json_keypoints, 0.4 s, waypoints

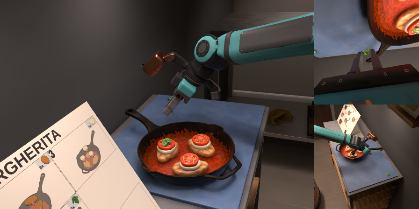R 877 43 94, 52 33 -79, -54 84 0, 24. Camera 294 636 518, 66 -61 -44, -71 -70 -8
{"arm": {"points": [814.3, 3.9, 188.7, 888.7, 24.7, 94.3, 865.2, 61.9, 94.1]}}

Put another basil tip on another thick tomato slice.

{"arm": {"points": [696.1, 40.4, 194.7, 771.9, 49.5, 100.1, 757.4, 86.1, 100.2]}}
